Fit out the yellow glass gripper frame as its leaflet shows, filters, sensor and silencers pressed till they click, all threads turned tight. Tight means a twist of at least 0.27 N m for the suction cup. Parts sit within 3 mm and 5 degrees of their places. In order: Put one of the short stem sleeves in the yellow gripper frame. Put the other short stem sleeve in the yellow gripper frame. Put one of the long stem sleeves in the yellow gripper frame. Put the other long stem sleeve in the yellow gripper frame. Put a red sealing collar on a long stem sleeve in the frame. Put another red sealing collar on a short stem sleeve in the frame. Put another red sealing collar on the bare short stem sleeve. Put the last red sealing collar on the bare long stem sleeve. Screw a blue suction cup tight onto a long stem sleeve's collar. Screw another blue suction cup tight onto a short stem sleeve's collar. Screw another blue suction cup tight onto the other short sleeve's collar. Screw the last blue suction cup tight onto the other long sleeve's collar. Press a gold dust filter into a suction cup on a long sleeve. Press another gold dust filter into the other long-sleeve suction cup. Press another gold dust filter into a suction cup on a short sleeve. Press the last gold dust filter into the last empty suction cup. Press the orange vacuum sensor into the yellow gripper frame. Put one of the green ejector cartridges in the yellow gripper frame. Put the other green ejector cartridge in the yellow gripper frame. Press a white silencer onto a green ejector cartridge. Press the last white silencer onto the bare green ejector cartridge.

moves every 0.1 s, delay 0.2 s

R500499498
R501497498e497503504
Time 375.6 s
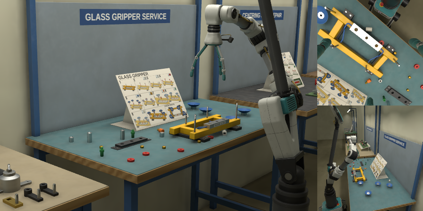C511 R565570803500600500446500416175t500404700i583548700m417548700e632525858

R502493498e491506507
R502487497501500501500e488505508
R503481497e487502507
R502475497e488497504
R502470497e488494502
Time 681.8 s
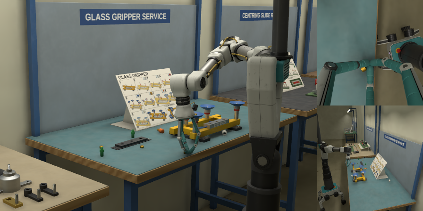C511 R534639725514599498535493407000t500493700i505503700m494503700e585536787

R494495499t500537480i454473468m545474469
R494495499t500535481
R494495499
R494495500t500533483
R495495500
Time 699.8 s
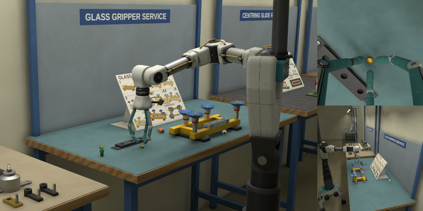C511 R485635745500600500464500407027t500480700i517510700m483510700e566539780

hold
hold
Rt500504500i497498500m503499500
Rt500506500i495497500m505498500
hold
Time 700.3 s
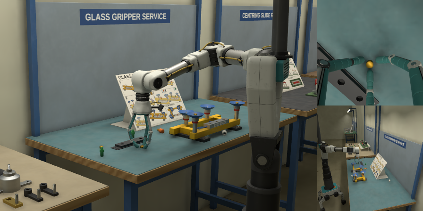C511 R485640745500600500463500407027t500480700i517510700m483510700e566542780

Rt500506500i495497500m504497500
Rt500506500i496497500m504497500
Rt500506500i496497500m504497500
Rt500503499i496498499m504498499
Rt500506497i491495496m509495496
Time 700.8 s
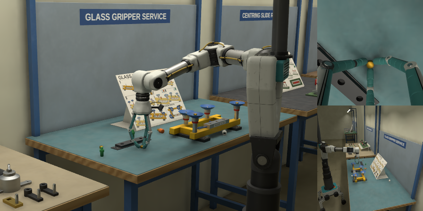C511 R485640745500600500463500407013t500488700i511507700m488507700e566542780

Rt500507497i490494496m510494496
Rm509495496
Ri491495497
hold
hold
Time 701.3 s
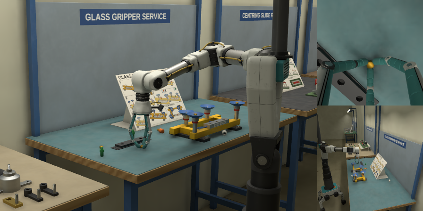C511 R485640745500600500463500407011t500489699i510506700m489507699e566542780

R501492500
R503484502
R510476511
R519474522e528486513
R529474535
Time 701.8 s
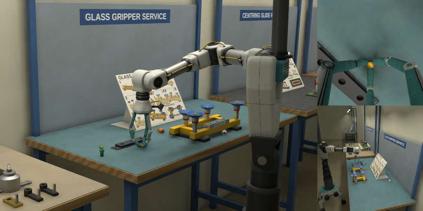C511 R485638745500600500463500407011t500489699i510506700m489507699e567541780

R535475542
R538475546
R539475547
R539475547
R539476547
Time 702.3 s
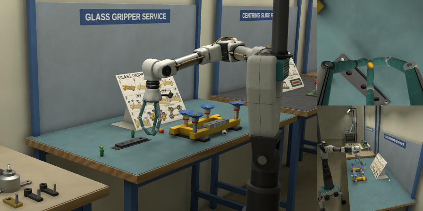C511 R497628760500600500463500407011t500489699i510506700m489507699e583536787

R539475547
R538475547
R539475547
R539475547
R539475547
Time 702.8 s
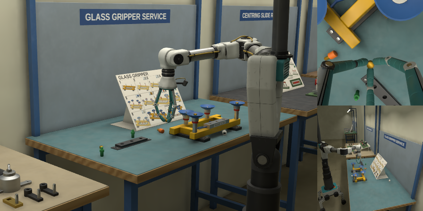C511 R514618781499600499463499407011t500489699i510506700m489507699e605536791

R539477546e536500497
R537482545e532501497
R534489540e527503497
R524502528e518505498
R514512516
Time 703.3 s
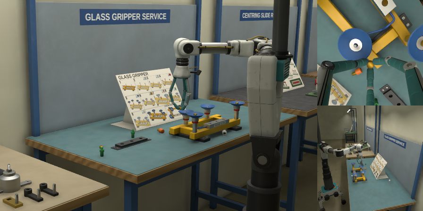C511 R531608801499600500463499407011t500489699i510506700m489507699e623536790

R506512505
R502507501
hold
Rt500506498i490495496m508496497
hold
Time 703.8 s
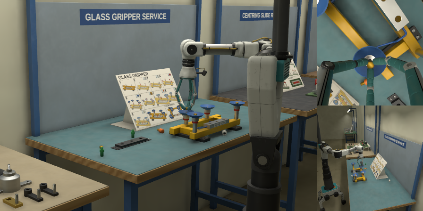C511 R537611809500600499463499407011t500489699i510506700m489507699e628538789

hold
R500502498
R499505498
R499507498
R499506499
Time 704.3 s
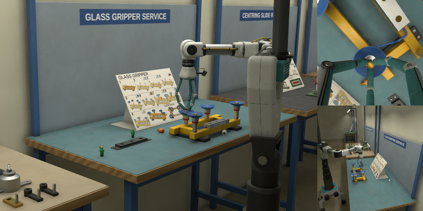C511 R537611809500600500463500407011t500489699i510506699m489507699e627538789

R500506499
R500505498
R501503498
hold
hold
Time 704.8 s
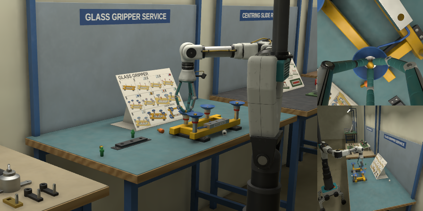C511 R537615809500600500463500407011t500489699i510506699m489507699e627538790

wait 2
Rt500504499i493496498m507497498
Rt500501499i498499499m502499499
Rt500499500i501500500m499500500
Rt500499500i501501500m499501500
Rt500498500i501501500m498501500
Rt500498500i502501500m498501500
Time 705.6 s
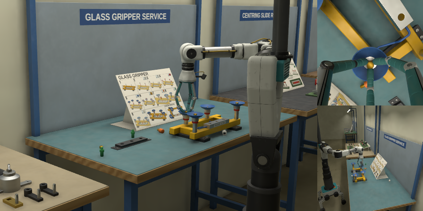C511 R537615809500600500463500407013t500488699i511507700m488507699e627538790

Rt500496500i503502500m497502500
Rt500496500m498501500
Ri502501500
hold
R500498499
R500492498
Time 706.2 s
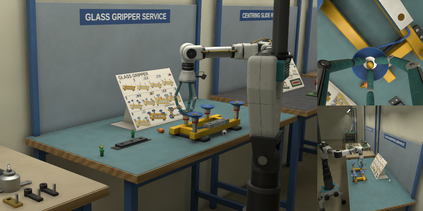C511 R537615809500600500463500407022t500482699i515509700m485509700e627538790

R500487498t500503500i497498500m502498500
R500487497t500505500i495497500m504497500
Rm504497500
Rt500505500i495497500m505498500
Rt500505500i495497500m505498500
Rt500505500i495497500m505498500
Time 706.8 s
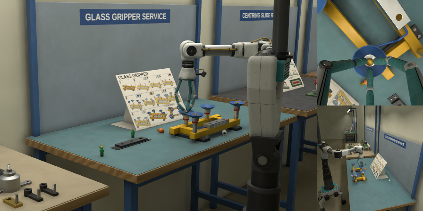C511 R537612809500600500463500407014t500487699i511507700m488507700e627538790

Rt500505500i495497500m504497500
Rt500505500i496497500m504497500
R500499499t500505500m505497500
R500503499t500509497i488493495m512493495
R501506499t500506498i492495497m507496497
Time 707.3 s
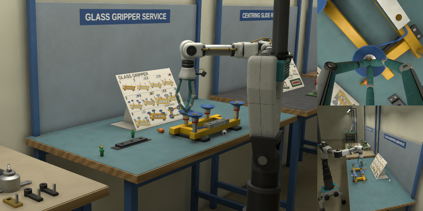C511 R537612809500600500463500407000t500493700i505503700m494504700e627538790

R501509498i491495497m507496497
R501512499t500508497i488493495m511494495
R501513499
Rm511494496
hold
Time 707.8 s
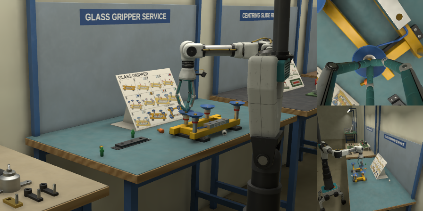C511 R536613809500600500463500407000t500495700i505503700m495503700e627538790

hold
R501502499
R499492498
R491483492
R480476484
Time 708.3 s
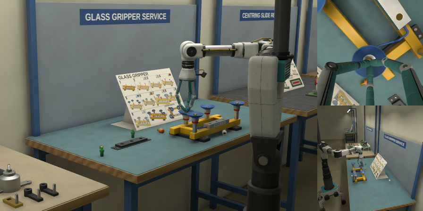C511 R537613809500600500463500407000t500495699i505503700m495503700e627538790

R467484473t500509497i487492495m512493495e471488502
R457498465e461489502
R452508461t500504498i493496496m506496496e455491501
R450512461t500493499i505502498m496503498e453493499
R451513462t500486500i512507499m489507499
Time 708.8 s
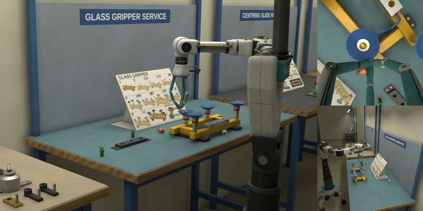C511 R527608802500600500463500407000t500495700i504503700m495503700e618535791

R451513462i512507500m488507500
R451514461t500492501m491505501
R451514461
R451514461
R451514462e448502485
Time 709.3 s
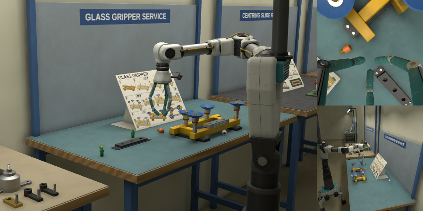C511 R505614786501600500463500407025t500481700i516509699m483509699e596533789

R450514462e447502481
R450514462500499501500
R451514461
R451514461
R451513461
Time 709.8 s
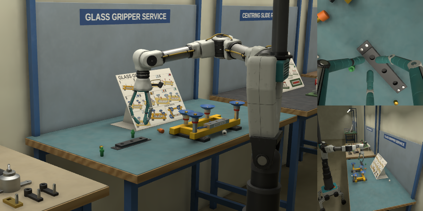C511 R482621771501600500463500407026t500480700i517510699m483510699e572533782

R451514462e451510466
R451514462e451510462
R451514462
R454513464
R458512467
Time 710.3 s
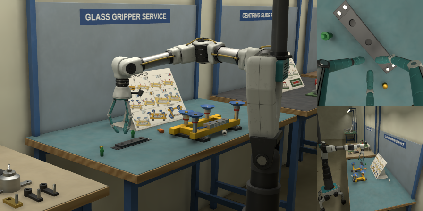C511 R460627755501600499464500407026t500480700i517510699m483510699e550537769

R466509473
R475506479
R486503487
hold
hold
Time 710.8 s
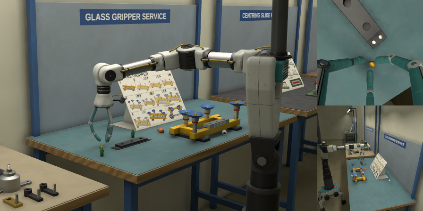C511 R443633742501600499464500407026t500480700i517510699m483510699e533543752

hold
hold
hold
hold
R501499499
hold
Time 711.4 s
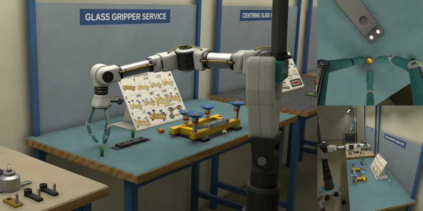C511 R441633741500600500464500407026t500480700i517510699m483510699e532544750

hold
R501506499
R500513500
R500518500e494510492
R499517499501501500500
R500511498
hold
R501501499500500500500
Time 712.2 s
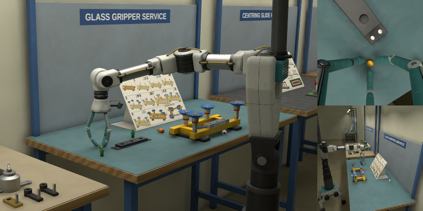C511 R441639741500600500464500407026t500480700i517510699m483510699e531546749

Rt500503500i498499500m502499500
Rt500505500i496498500m504498500
Rt500505500
Rt500505500i496498500m504498500
Rt500505500i496498500m503498500
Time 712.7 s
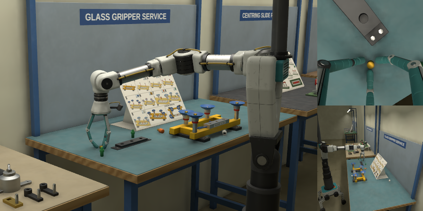C511 R441640741500600500463500407022t500483700i515509699m484509699e531547748

Rt500505500i496498500m503498500
Rt500505500i501500500m499500500
R501500498t500503499i496498499m504498499
Rt500506497i491495496m510495496
Ri490494496
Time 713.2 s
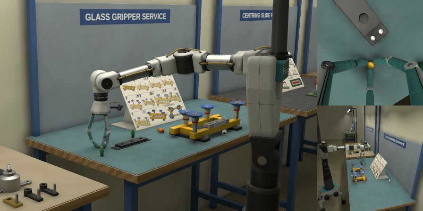C511 R441640741500600500463500407013t500489700i512507700m487507700e531547748

Rt500505498i490495496m511495496
Ri491496498m509496498
hold
hold
R502492499
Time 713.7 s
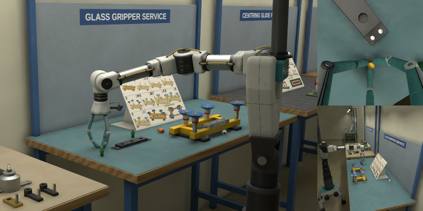C511 R441640741500600500463500407011t500490699i511506699m488506699e531547748

R504484501i490497497m510496497
R514478510500501500500
R526477520500502500500
R538479530500504500500e533485542
R545481536500505500500e540484545
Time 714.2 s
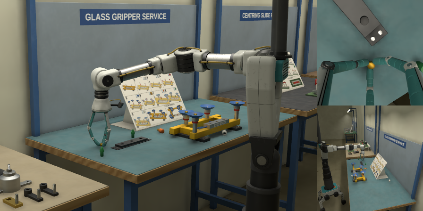C511 R442636742500600500463500407011t500491698i511507700m488507700e533545751

R550483539500506500500e545486545
R551483540500507500500t500504499m511497496e546487541
R551483540500507499500e549489537
R551483539500508499500e549490533
R550482539500508499500e550493530
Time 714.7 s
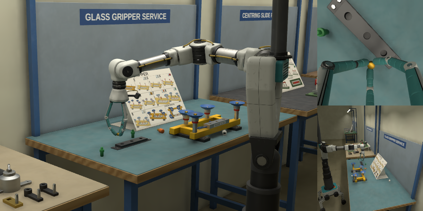C511 R461629758499600501456500410011t500491699i511507700m488507700e551538770

R551483539500509499500e551494527
R550483540500509499500e551495524
R550483540500509499500e550496520
R550483540500509499500i489497496e550497517
R551483539500509499500e552499515
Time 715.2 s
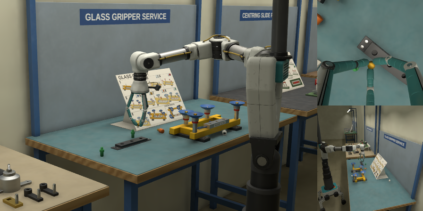C511 R483622775500600501445500416011t500491699i511507700m488507699e574534783

R551483539500510500500e550498512
R551483539500510499500
R550483540500510499500
R550482539500510499500t500503499
R550482539500510500500
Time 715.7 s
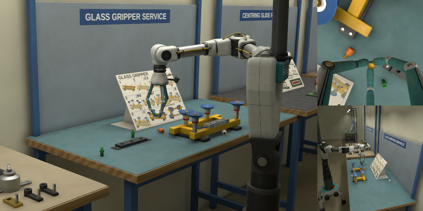C511 R505615793500600500434500425011t500491699i511507699m488507699e597533789

R551483539500509500500e545503501
R550483540500509500500
R550483540500509499500
R550483540500509499500
R550483540500508499500
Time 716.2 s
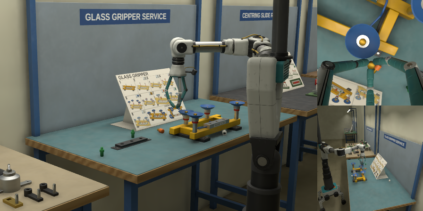C511 R527608811499600500424499435011t500490699i511507699m488507699e618534790

R550482540501508499500
R551483539501507499500
R551487539501507500500
R550493539500506500500
R544507534500505500500
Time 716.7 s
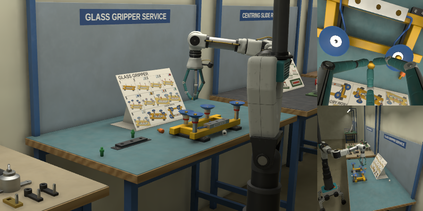C511 R549601828500600500416500445011t500490699i511507699m488507699e632538789

R535521527500504499500
R522528516501503499500
R511527507
R504517501
hold
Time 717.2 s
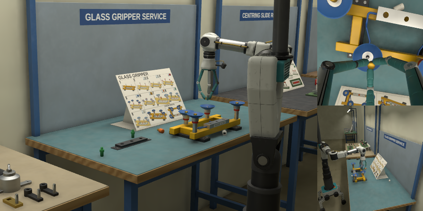C511 R566606842500600499412500452011t500490699i511507699m488507699e640541787

hold
hold
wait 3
R500498497
hold
hold
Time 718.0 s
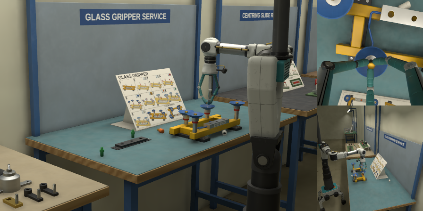C511 R567610843500600500412500452011t500490699i511507699m488507699e641542786

hold
R501501500498500504500
R502504501495500509500
R503506502493500511500
R503506502494500511500
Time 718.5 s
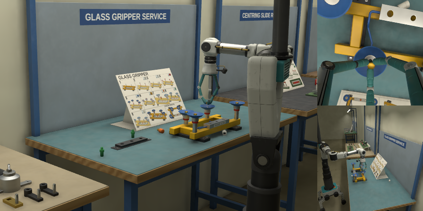C511 R567611843498600499412498452011t500490699i511507699m488507699e641542786

R501506501496500508500
R501506499
R501506498499500502500
R501505498
hold
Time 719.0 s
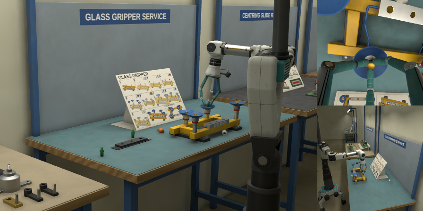C511 R567614844486599492413484453011t500490699i511507699m488507699e645543785

R500501498
R500499498
hold
hold
Rt500501500i494499498m506498498
